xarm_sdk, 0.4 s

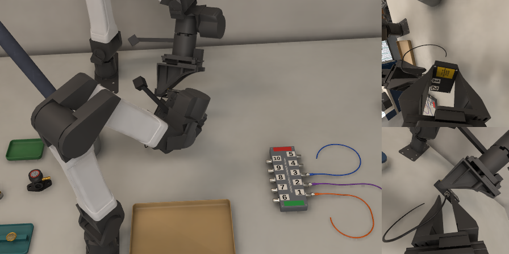R 228 26 122, 3 91 -41, 69 28 67, 22. L 222 85 99, -21 -56 -80, 30 74 -60, 49. Camera 226 -893 931, 4 71 -71, 99 -11 -4
right.set_servo_cartesian([228.5, 26.4, 121.5, 121.6, -38.0, 157.1])
right.set_gripper_position(252)
left.set_servo_cartesian([222.0, 84.7, 98.8, -143.2, 0.8, 158.3])
left.set_gripper_position(558)

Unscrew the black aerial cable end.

right.set_servo_cartesian([230.4, 28.3, 122.2, 120.4, -38.3, 157.5])
left.set_servo_cartesian([222.0, 84.8, 98.8, -143.2, 0.8, 158.3])
left.set_gripper_position(445)
